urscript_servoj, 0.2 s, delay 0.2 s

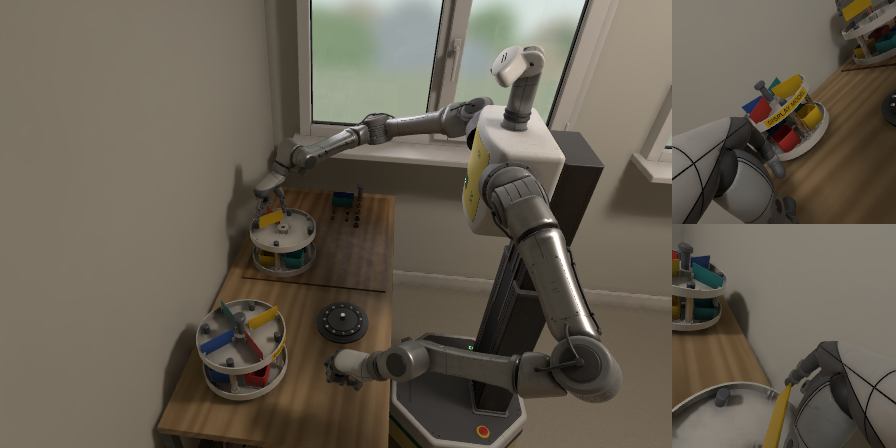R joints 59 39 -59 82 67 -51 15, 758 -103 219, -7 11 -99, 79 62 1, 60, tips 10 -1 134, 17 103 137, 7 48 68, -11 46 60. L joints -27 73 -14 120 26 -19 36, 440 477 147, 20 -5 -98, -94 27 -21, 12, tips 16 -31 122, 18 -72 124, 7 -47 80, -11 -43 71. Torso joints 811. Base. Camera 394 1145 1129, 9 -80 -59, -99 -12 2
servoj([1.0253, 0.6757, -1.0267, 1.4331, 1.1761, -0.8861, 0.2632]) # right
rq_move(107) # right
set_thumb([0.010, -0.001, 0.134]) # right
set_index([0.017, 0.103, 0.137]) # right
set_middle([0.007, 0.048, 0.068]) # right
set_ring([-0.011, 0.046, 0.060]) # right
servoj([-0.4627, 1.2716, -0.2366, 2.0943, 0.4513, -0.3332, 0.6235]) # left
rq_move(225) # left
set_thumb([0.016, -0.031, 0.122]) # left
set_index([0.018, -0.072, 0.124]) # left
set_middle([0.007, -0.047, 0.080]) # left
set_ring([-0.011, -0.043, 0.071]) # left
set_torso([0.811])
set_base([0.000, 0.000, 0.0000])

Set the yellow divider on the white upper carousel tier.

servoj([1.0382, 0.5975, -1.0428, 1.3108, 1.2105, -0.8506, 0.1602]) # right
rq_move(145) # right
set_thumb([0.010, 0.023, 0.134]) # right
set_index([0.017, 0.083, 0.138]) # right
servoj([-0.4647, 1.2712, -0.2350, 2.0963, 0.4503, -0.3336, 0.6241]) # left
rq_move(226) # left
set_thumb([0.016, -0.030, 0.122]) # left
set_middle([0.006, -0.048, 0.080]) # left
set_base([0.000, 0.000, 0.0002])
